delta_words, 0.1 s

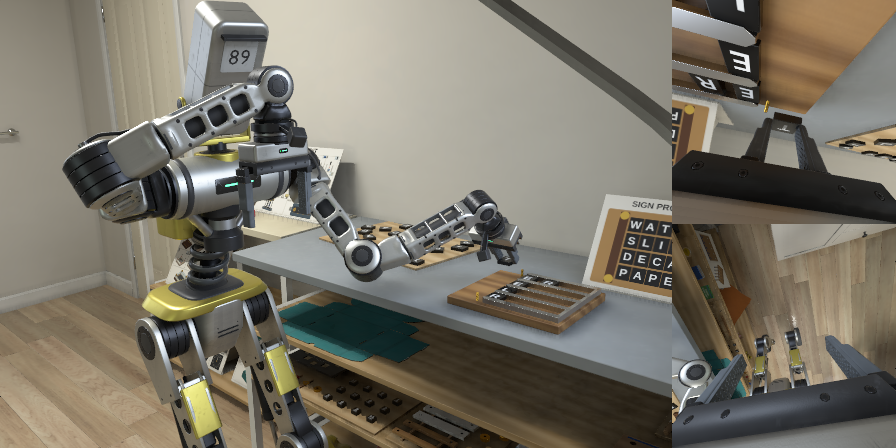R -105 212 944, 0 100 0, -70 0 -71, 110. L 412 444 1382, 46 74 49, -72 -1 69, 33. Base. Camera 519, -1 24 97, 100 4 0

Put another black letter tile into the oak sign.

R right 0 L right 5 down 14 near 11 cw 1 close 10 B500500500
